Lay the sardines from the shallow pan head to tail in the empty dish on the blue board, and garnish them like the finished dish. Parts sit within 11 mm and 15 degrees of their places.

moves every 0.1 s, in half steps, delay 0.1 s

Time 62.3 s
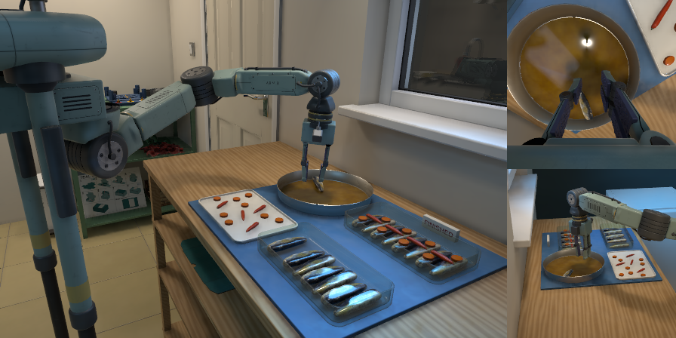C519 R542590501496600500401496517034e461536533

R530506592500468494500e492504508
R525508580502474494500
R518512555501486496500
R512512532
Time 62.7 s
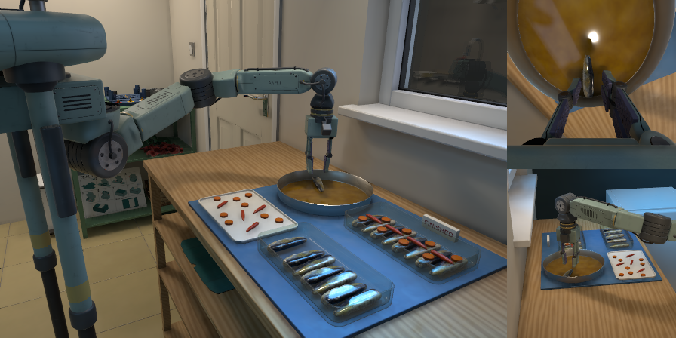C519 R548591520500600500400500495035e459537535

R505508512
R501502502502500501500
hold
hold
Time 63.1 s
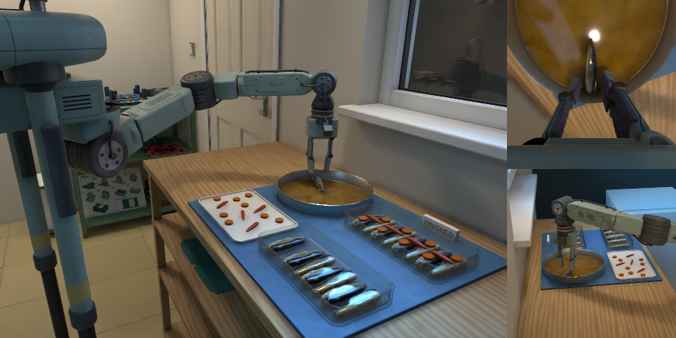C519 R549593522500600500400500494035e460539535

R500508500
R500516500
R500528500
R500534500
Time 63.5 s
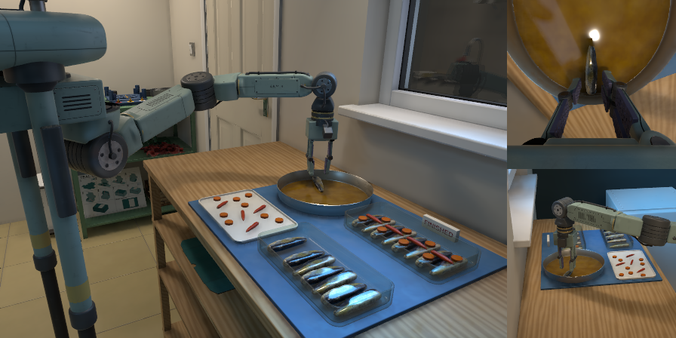C519 R549595522500600500400500494035e460540535

R500534500
R500526500
R500518500
R500512500
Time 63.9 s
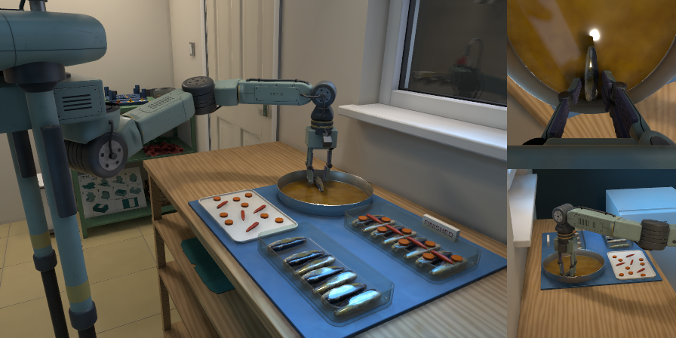C519 R549601522500600500400500494035e460543536

hold
hold
R500500500501500498486
hold
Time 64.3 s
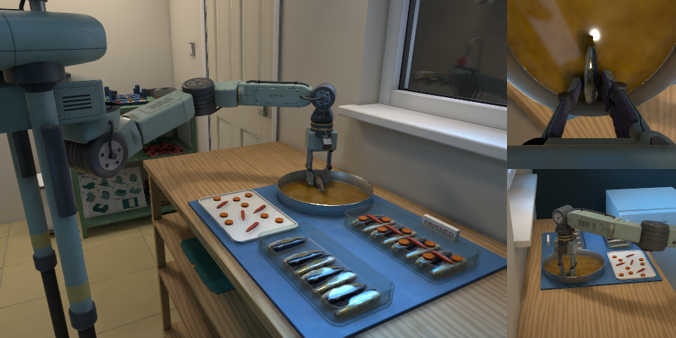C519 R549602522500600500400500494034e460544536

R500500500500500500500
hold
R500498500e499492498
R500486500
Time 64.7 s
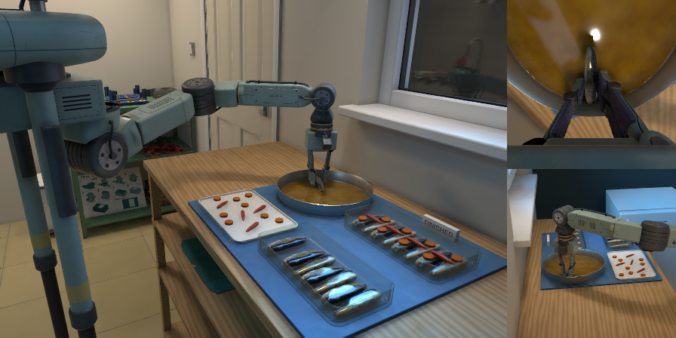C519 R549602522500600500400500494023e460544537

R499468498
R496444484500506500500
R492430469500512500500
R485442436500524500500e497466489
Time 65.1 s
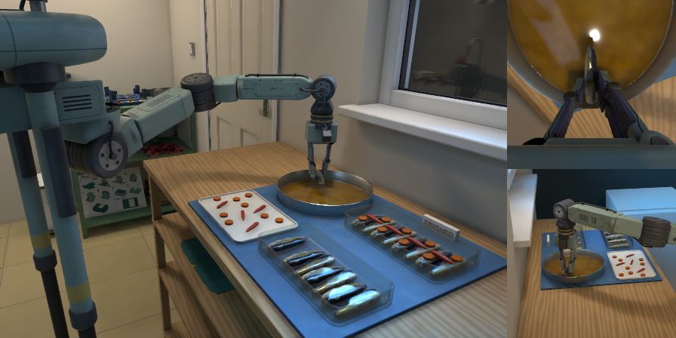C519 R548594520500600500400500497022e459540536

R477466406500534500500e498474491
R471486388500540500500e503480490
R470496386499540502500e507490490
R471500388499540502500e514496487
